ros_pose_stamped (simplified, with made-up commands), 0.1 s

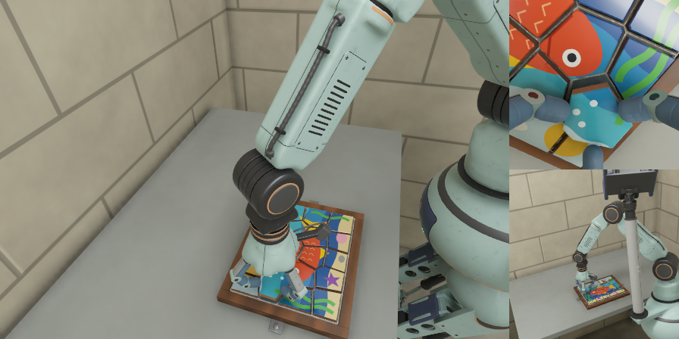R 344 318 41, 0 -3 -100, -5 100 -3, 44, tips 0 -31 134, 26 15 134, -26 14 133. Base. Camera 239 625 580, 29 -71 -64, -94 -34 -5
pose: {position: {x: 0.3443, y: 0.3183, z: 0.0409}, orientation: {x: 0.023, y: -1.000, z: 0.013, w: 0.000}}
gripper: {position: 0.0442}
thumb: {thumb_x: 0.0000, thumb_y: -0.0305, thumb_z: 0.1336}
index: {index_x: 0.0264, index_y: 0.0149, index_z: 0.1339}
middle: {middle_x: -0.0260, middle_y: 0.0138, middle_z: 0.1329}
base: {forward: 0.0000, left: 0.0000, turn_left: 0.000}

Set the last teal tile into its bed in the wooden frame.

pose: {position: {x: 0.3450, y: 0.3164, z: 0.0346}, orientation: {x: 0.028, y: -1.000, z: 0.002, w: 0.001}}
gripper: {position: 0.0293}
thumb: {thumb_x: 0.0000, thumb_y: -0.0260, thumb_z: 0.1316}
index: {index_x: 0.0196, index_y: 0.0106, index_z: 0.1303}
middle: {middle_x: -0.0190, middle_y: 0.0118, middle_z: 0.1309}
